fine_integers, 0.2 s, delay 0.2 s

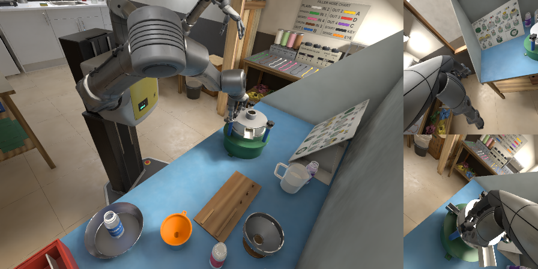R 529 51 988, 0 1 -100, 28 96 1, 22, tips 15 29 134, 25 67 135, 7 68 135, -11 47 60. L 384 555 1197, 0 0 -100, -100 0 0, 104, tips 9 10 133, 25 -112 135, 7 -113 135, -11 -113 131. Base. Camera 575 -679 1464, -19 74 -65, 95 30 7
52925,5081,98826,-4475,-31060,-123,2238,1501,2900,13422,2465,6746,13547,707,6769,13511,-1113,4698,6023,38415,55498,119667,22198,-22199,1,10370,876,995,13308,2490,-11244,13485,651,-11259,13531,-1134,-11327,13128,0,0,0

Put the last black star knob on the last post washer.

52822,4947,98723,-10919,-29377,-34,754,1606,6133,12220,2252,4645,12646,619,5709,13095,-1112,4705,6025,38591,55470,119631,22191,-22191,-11,10370,876,995,13308,2490,-11244,13485,651,-11259,13531,-1134,-11327,13128,1,-2,-3
